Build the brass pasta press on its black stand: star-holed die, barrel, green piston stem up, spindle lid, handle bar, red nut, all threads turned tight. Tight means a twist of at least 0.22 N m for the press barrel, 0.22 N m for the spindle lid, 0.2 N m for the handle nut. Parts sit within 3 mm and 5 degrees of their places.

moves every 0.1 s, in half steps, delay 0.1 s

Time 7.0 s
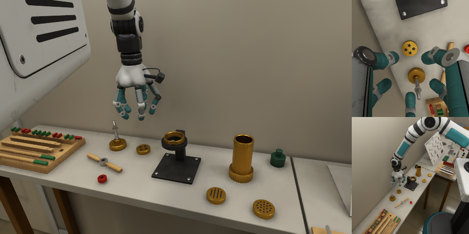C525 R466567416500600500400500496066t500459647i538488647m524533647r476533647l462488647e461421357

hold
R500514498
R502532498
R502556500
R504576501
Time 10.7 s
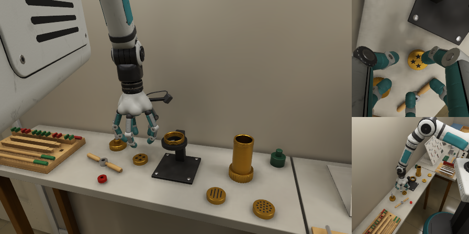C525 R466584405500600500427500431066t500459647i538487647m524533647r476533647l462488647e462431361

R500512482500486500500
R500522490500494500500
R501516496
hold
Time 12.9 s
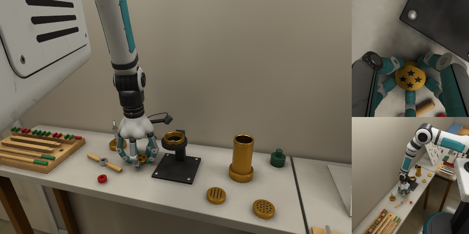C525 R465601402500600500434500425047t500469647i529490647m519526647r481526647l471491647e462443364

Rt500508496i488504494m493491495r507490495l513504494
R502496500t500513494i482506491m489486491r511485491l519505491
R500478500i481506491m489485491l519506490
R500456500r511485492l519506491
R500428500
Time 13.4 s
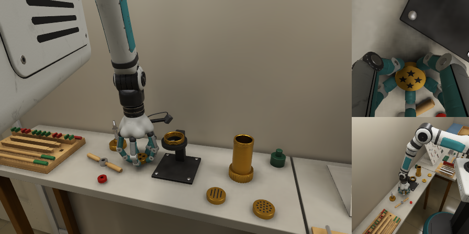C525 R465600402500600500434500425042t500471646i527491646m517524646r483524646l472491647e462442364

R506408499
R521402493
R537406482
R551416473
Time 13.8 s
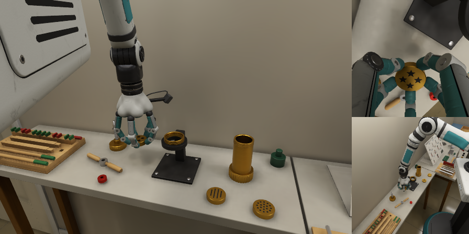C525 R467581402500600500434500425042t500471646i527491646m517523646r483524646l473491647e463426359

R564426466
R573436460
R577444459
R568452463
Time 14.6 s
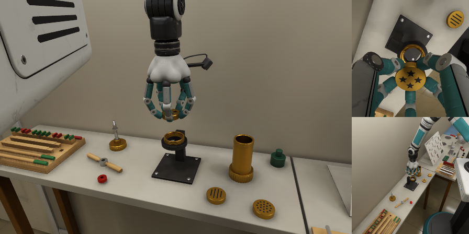C525 R493557388500600500434500425042t500471646i527491646m517523646r483524646l473491647e477405342

R502500500
hold
hold
R500518498
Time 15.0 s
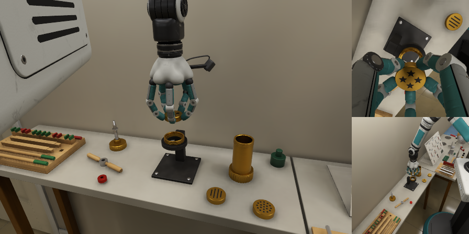C525 R494558388500600500434500425042t500471646i527491646m517523646r483524646l473491647e478405343

R500540498i482505492m489487493r510485492
R499550496
R499548496
R500536498
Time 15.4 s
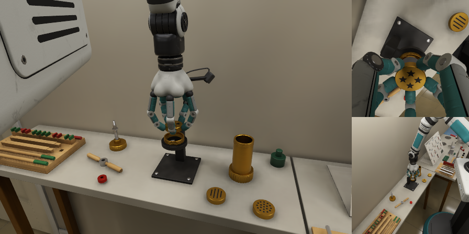C525 R494567387500600500434500425042t500471646i527491646m517524646r483524646l473491647e479411347

R500522498
R500508498
hold
hold
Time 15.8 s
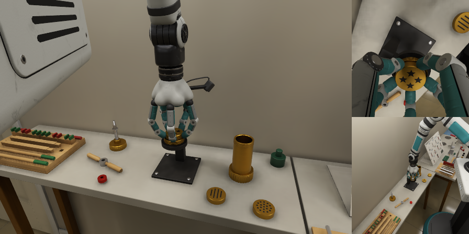C525 R494571387500600500434500425042t500472646i527491646m517524646r483524646l473491646e480415349

R500502498t500506497i490502496m494493496r505492496l510503496
Rt500501500i499500500m500499500r500499500l501500500
R499500496t500499500i501500500m500501500r500501500l499500500
R499500496500502500500m500501500r499501500
Rt500500499i501500500m500501500l500500499
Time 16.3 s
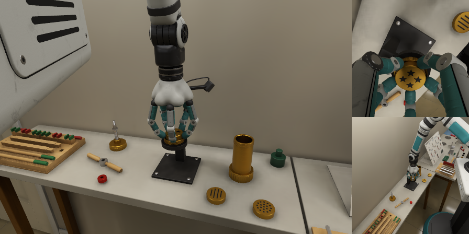C525 R494572387500600500433500425046t500470647i529490647m518525647r482525647l471490647e480415349

Rt500499500m501501500r499500500l499500500
R500496498500502500500t500495500i505498500m503504500r497503500l495498500
R500494498t500491500i508497500m505506500r495507500l491497500
R502484498500498500500t500491500i508497500m505506500r495507500l491497500
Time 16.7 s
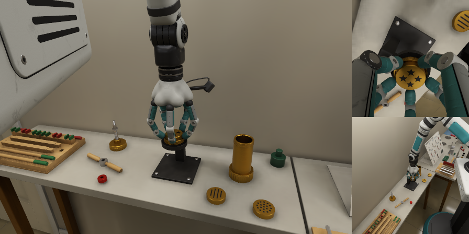C525 R494571387500600500432500427051t500467646i532490647m520527647r480527647l468490647e480415349

R505474497500496500500i506498500l494498500
R520472496
R539474492500504500500
R567478488500508500500m500501500
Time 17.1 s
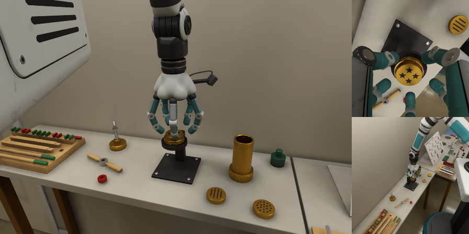C525 R497567387500600500433500426065t500459646i539487647m524532647r476533647l461487647e480412347

R588482483500510500500
R596484481500512500500
R596486481500512498500
R596488481500512498500
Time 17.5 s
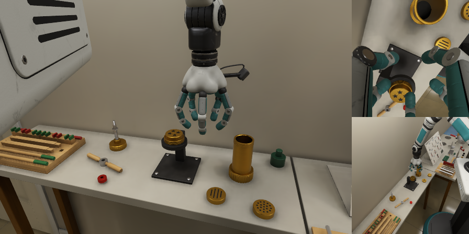C525 R516563384500600500427500432066t500459646i539487647m524533647r476533647l461487647e490411342

R594490482500512500500
R581492485500510500500
R563496489500506498500
R537508492500504498500
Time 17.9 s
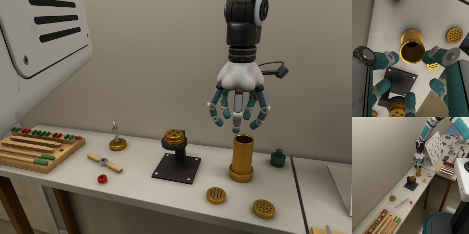C525 R536561380499600500422500438066t500459646i539487647m524533647r476533647l461487647e500413337

R515518495
R505514497
hold
hold
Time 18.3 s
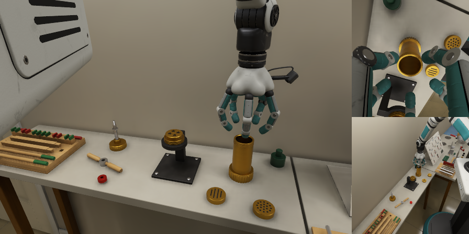C525 R540564380500600500421500439066t500459646i539487647m524533647r476533647l461487647e503417337

hold
hold
R498498498
R496498499
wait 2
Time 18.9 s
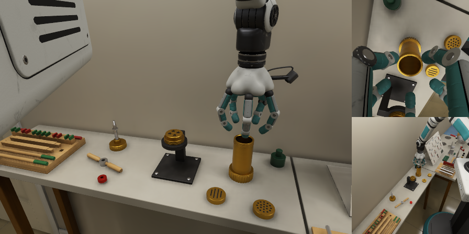C525 R539564380500600500421500439066t500459646i539487647m524533647r476533647l461487647e503417337

hold
R498518498
R498540498
R500560498
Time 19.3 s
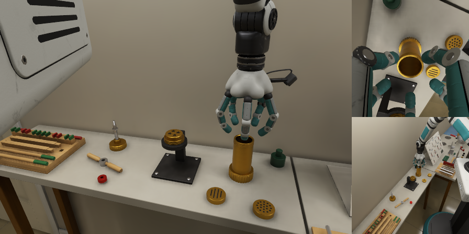C525 R539567380500600500421500439066t500459646i539487647m524533647r476533647l461487647e503418337

R500568498
R499558496
R500538498
R497518497
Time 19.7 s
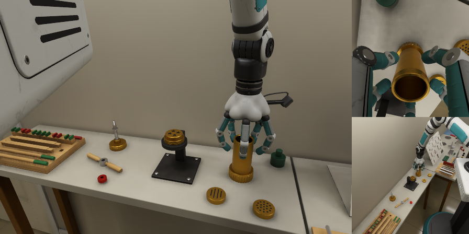C525 R539581380500600499421499439066t500459646i539487647m524533647r476533647l461487647e507428341

hold
hold
hold
Rt500501500i498501500m499498500r501499500l502501500
Rt500505500i494502500m497496500r503496500l505502500
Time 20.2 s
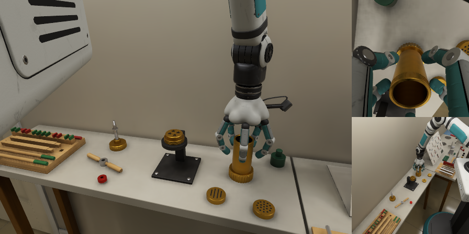C525 R539582380500600500421500439066t500459646i539487647m524533647r476533647l461487647e507430342

Rt500508500i491503500m495493500r505493500l508503500
Rt500510500i490504500m494491500r507491500l510503500
Rt500505500i494502500m497496500r503496500l505502500
Ri498501500m497496500r503496500l505502500
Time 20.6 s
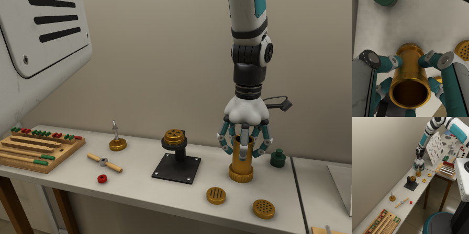C525 R539582380500600500421500439051t500467647i531490647m520527647r480527647l468490647e507430342

Rt500505498i492502496m496494497r504495497l506502497
Rt500513495i481506491m489485492r511485492l518505492
Rt500520490i471509484m483477485r516477485l527508485
Rt500522489i470510483m482476483r517476484l529509484
R498494498m483476484
R494478499t500520490r517477485
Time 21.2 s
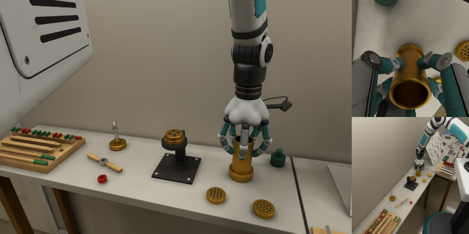C525 R539582380500600500421500439044t500470646i529490646m517525646r482524646l471491646e507431342

R488460501500496500500
R468438505502488500500m484475484
R446422505500482500500
R434414508500478500500
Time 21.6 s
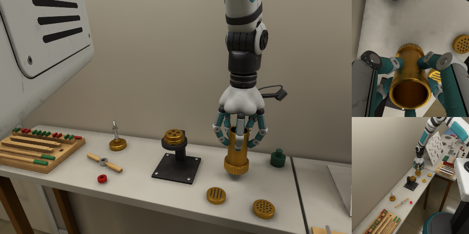C525 R534573381500600500425500434044t500470646i529490646m517524646r482524646l471491646e504424341

R432414508500476500500
R433414510500478500500
R433416510498480500500
R428424509498480500500
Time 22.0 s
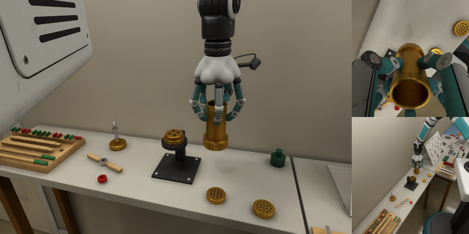C525 R519555383501600500437500422044t500470646i529490646m517524646r482524646l471491646e492408338

R424434510500482500500
R421456511500488502500
R421478513500494502500
R435494510
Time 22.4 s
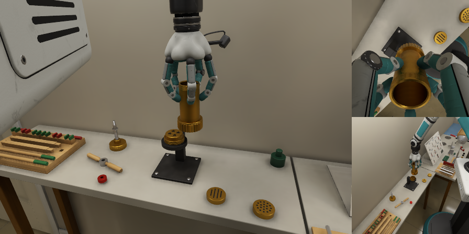C525 R502544386501600500447500415044t500470646i529490646m517524646r482524646l471491646e480397334

R453500508
R476500503
hold
Rm485475484r517478485
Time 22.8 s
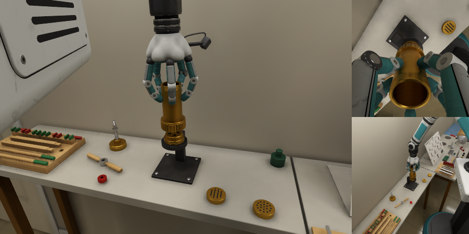C525 R493545388501600500447500415044t500470646i529490646m517524646r482524646l471491646e474397336

hold
hold
R500494498
R500500498
R498512498
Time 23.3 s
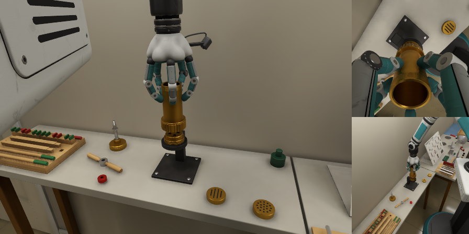C525 R494545387500600500447500415044t500470646i529490646m518524646r483524646l471491646e475397336

R498520498
R500518498
R500514498
R500510498
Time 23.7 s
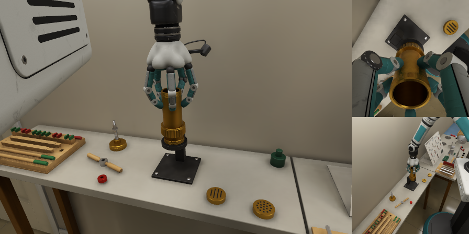C525 R493550388500600499447500415044t500470646i529490646m518524646r483524646l471491646e475400338

R499510496
R500510498i471511483l528507484
R500506498
hold
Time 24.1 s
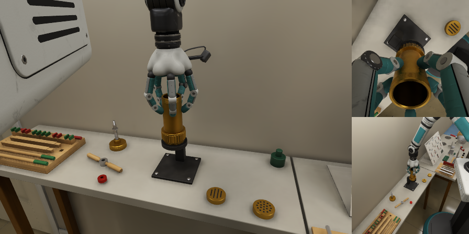C525 R493554387500600500447500415044t500470646i529490646m518524646r483524646l471491646e476402340

hold
R500496500502544500500
R500496500502588500500
R500496500500602502500
